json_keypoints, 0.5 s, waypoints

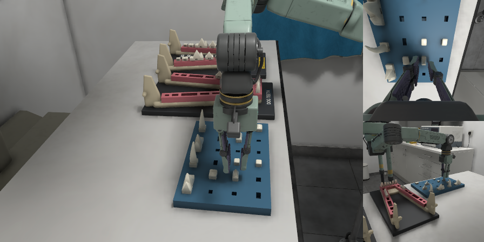R 606 358 68, 0 0 -100, -100 4 0, 22. Camera 599 960 538, 16 -84 -52, -99 -15 -7
{"arm": {"points": [605.4, 358.5, 187.8, 626.4, 357.5, 67.8, 584.7, 359.4, 67.7]}}

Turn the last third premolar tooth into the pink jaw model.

{"arm": {"points": [604.1, 357.1, 162.6, 625.1, 356.2, 42.6, 583.4, 358.0, 42.6]}}
